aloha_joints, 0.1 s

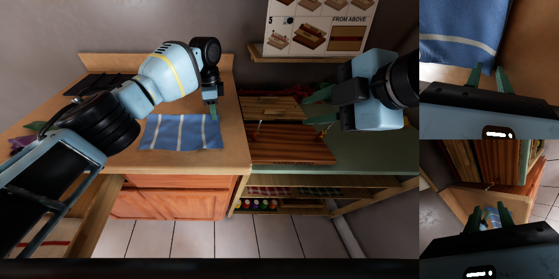R joints 138 65 -78 136 83 -80 -21, 461 -222 1068, 60 20 -77, -79 1 -61, 37. L joints 117 -5 -69 40 80 -97 -48, 636 -16 922, -5 -15 -99, 100 -3 -4, 32. Torso joints 359. Base. Head 0 49. Camera 209 0 1258, 66 0 -75, 0 -100 0
[2.043, -0.080, -1.210, 0.699, 1.389, -1.690, -0.839, 0.29, 2.407, 1.138, -1.370, 2.366, 1.455, -1.398, -0.359, 0.33, 0.359, 0.000, 0.000, 0.000, 0.001, 0.848]

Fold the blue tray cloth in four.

[2.038, -0.083, -1.211, 0.696, 1.386, -1.685, -0.840, 0.29, 2.407, 1.139, -1.370, 2.366, 1.455, -1.398, -0.359, 0.33, 0.359, 0.000, 0.000, 0.000, 0.003, 0.848]
